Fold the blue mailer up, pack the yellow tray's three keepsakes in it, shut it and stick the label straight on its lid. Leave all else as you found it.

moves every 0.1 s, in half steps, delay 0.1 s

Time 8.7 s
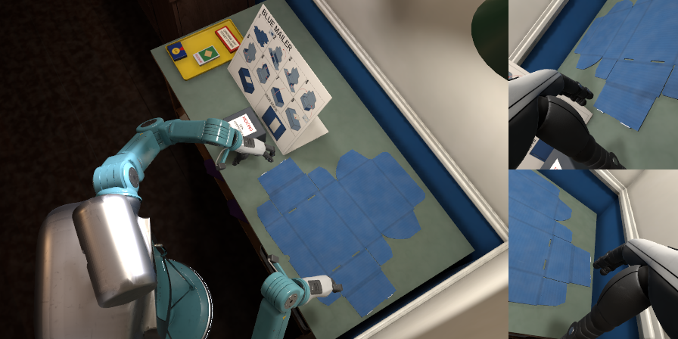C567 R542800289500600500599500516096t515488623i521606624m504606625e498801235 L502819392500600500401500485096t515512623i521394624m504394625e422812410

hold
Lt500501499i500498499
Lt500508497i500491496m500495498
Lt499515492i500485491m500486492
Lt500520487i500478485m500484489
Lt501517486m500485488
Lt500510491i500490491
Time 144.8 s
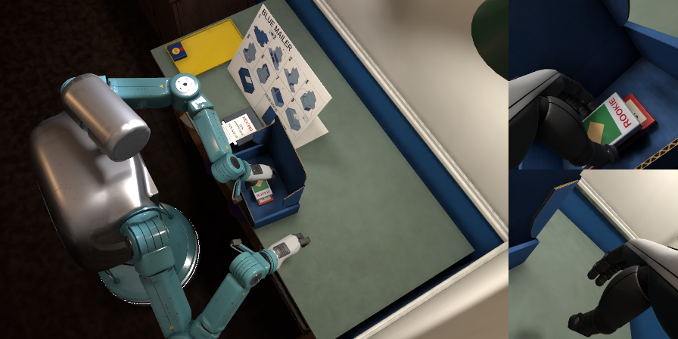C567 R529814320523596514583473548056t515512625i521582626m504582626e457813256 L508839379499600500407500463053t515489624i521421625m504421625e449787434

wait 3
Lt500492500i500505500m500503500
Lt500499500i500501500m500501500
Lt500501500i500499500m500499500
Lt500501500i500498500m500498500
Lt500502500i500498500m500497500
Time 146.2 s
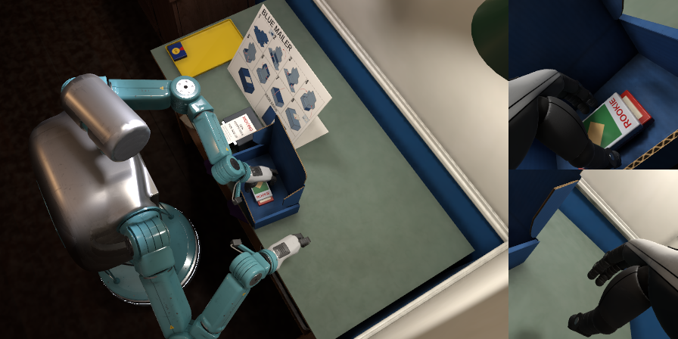C567 R529814320523596514583473548056t515512625i521582626m504582626e457813256 L508841379500600500407500463069t515496624i521411625m504412625e448789434

L500498500
hold
L500498500
L500484500
L500456500
L491434504
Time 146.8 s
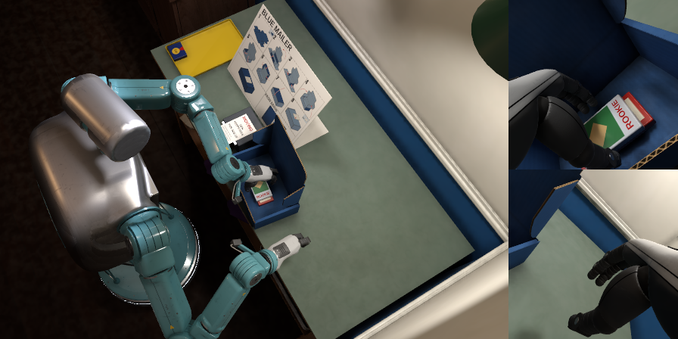C567 R529814320523596514583473548056t515512625i521582626m504582626e457813256 L508838379500600500407500463069t515496624i521411625m504412625e449788434

L475420512e500456523
L452428525e496442545
L427450539e488438563
L413472552e478450577
L413484563e471472580
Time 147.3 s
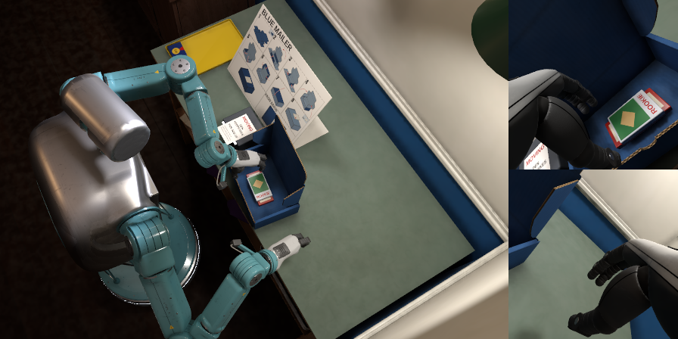C567 R529814320523596514583473548056t515512625i521582626m504582626e457813256 L495821385501600500407501463069t515496624i521411625m504412625e448776443

L425492578e462490585
L441496591e450498594
L462500602e439500594
L484502609e432502590
L497502610e425502584
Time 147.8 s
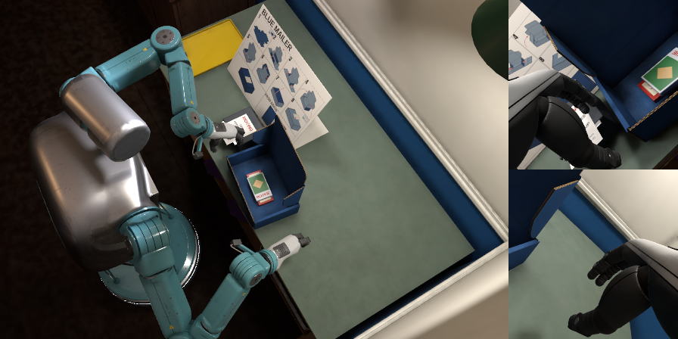C567 R529814320524596514583473548056t515512625i521582626m504582626e457813256 L480819408501600500407501463069t515496624i521411625m504412625e436772467

L502502611e422502575
L493500610500498500500e415512569
L476502605e408518563
L462500602500498500500e400510557
L452500600500496500500e393502550
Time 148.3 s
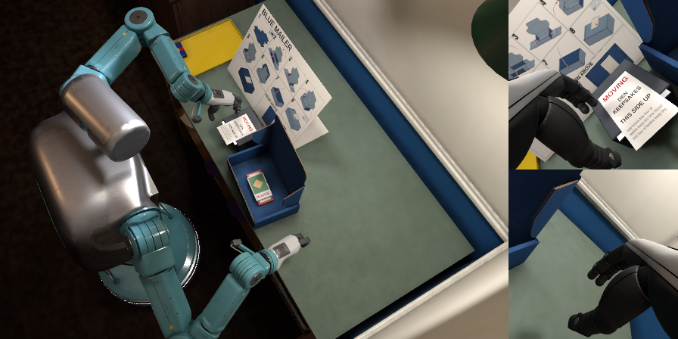C567 R529814320523596514583473548056t515512625i521582626m504582626e457813256 L476820438500600500407500462069t515496624i521411625m504412625e413774487

L447500597
L447500597500496500500
L447502597501496502500
L447502597501496502500
L447500597
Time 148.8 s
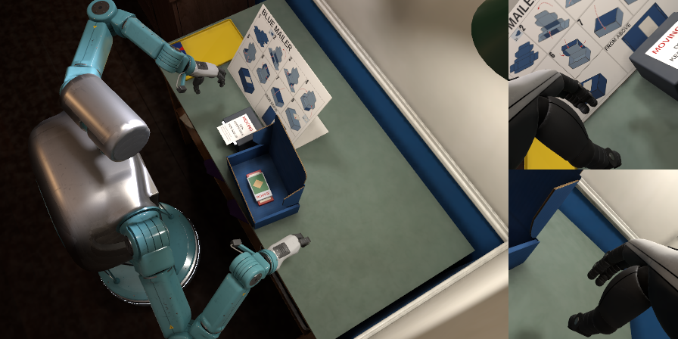C567 R529814320523596514583473548056t515512625i521582626m504582626e457813256 L462820464500600500409500459069t515496624i521411625m504412625e383775497

L445500598500496500500
L445500596500496500500
L447500595502496499500
L447500597
L447504597501496502500
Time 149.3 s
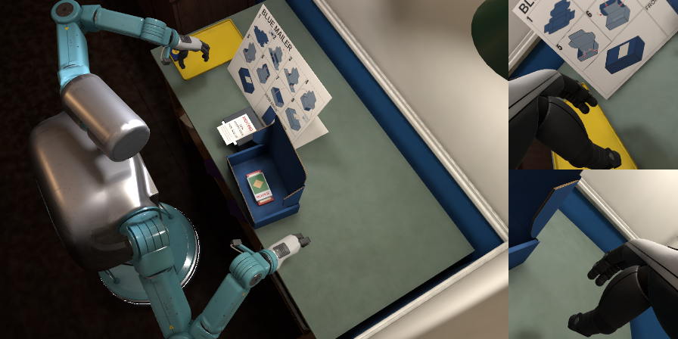C567 R529814320523596514583473548056t515512625i521582626m504582626e457813256 L448820490501600500410501457069t515496624i521411625m504412625e355775495

L448514595
L450528592500498500500
L452546587
L456560581
L467550560
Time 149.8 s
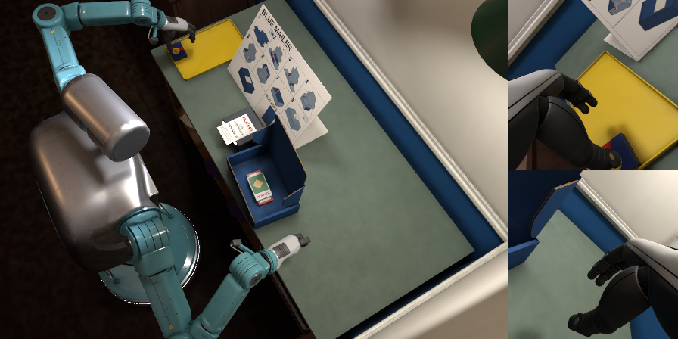C567 R529814320524596514583473548056t515512625i521582626m504582626e457813256 L434827515500600500411500455069t515496624i521411625m504412625e342774490

L483524528
L496506506
hold
hold
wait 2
L501498497
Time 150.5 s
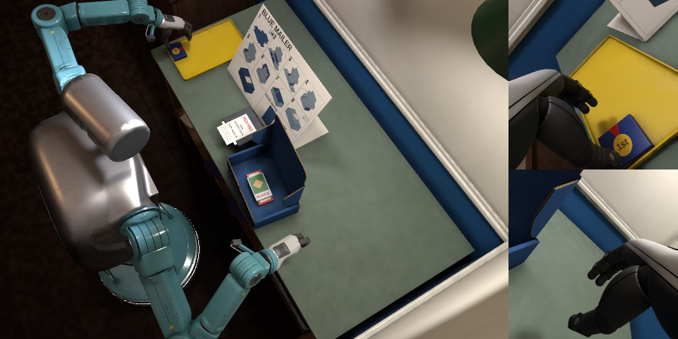C567 R529814320523596514583473548056t515512625i521582626m504582626e457813256 L431832521500600500411500455069t515496624i521411625m504412625e340774489

hold
L502500499
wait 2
L497516497
L493530494
L492536495
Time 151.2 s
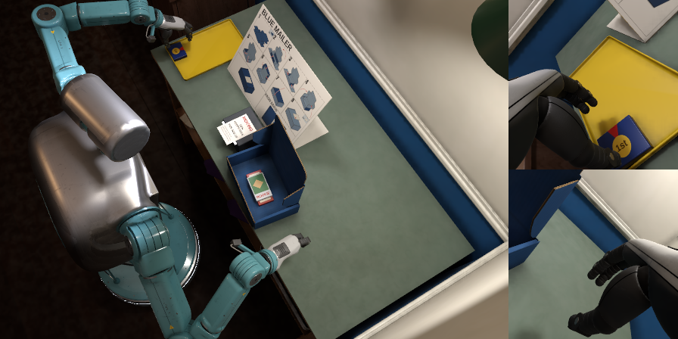C567 R529814320524596514583473548056t515512625i521582626m504582626e457813256 L431833520500600500411500455069t515496624i521411625m504412625e340774489

L494534496
L497528499
L502518499
L505510502
L508504503
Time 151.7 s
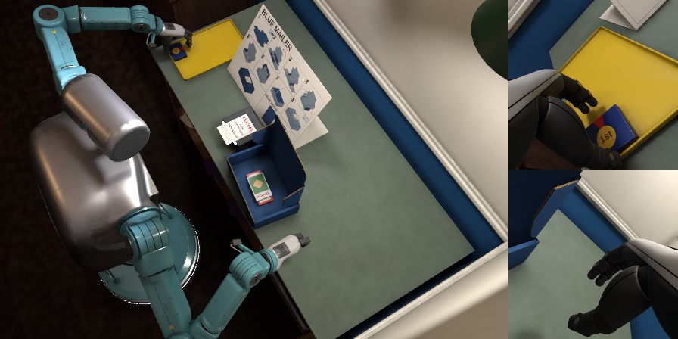C567 R529814320523596514583473548056t515512625i521582626m504582626e457813256 L430841519500600500411500455069t515496624i521411625m504412625e341775489

L511502506
L514500508
L515500507
L515500507
L513502506
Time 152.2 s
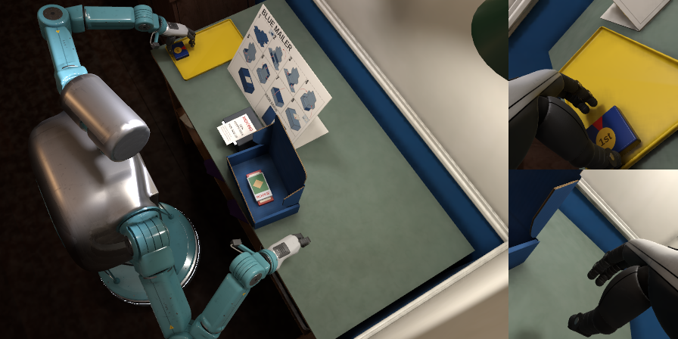C567 R529814320523596514583473548056t515512625i521582626m504582626e457813256 L433842521500600500411500455069t515496624i521411625m504412625e344776490

L508502505
L503500503
Lt501499500
hold
hold
hold
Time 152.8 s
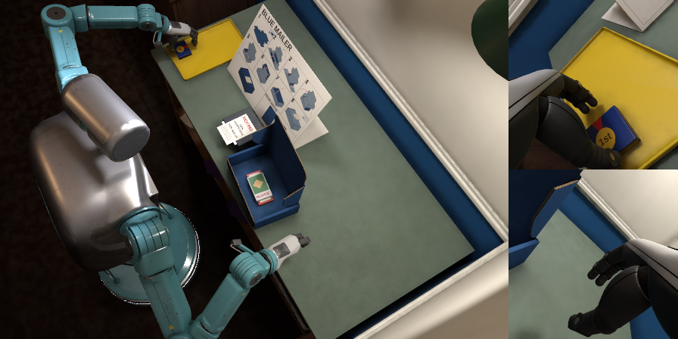C567 R529814320523596514583473548056t515512625i521582626m504582626e457813256 L435842522500600500411500455069t515495624i521411625m504412625e346777491

hold
hold
L501502502
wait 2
Lt500499500
L498500501
L495502498
L492506497
L494510496t499499500
L497512497t499500500
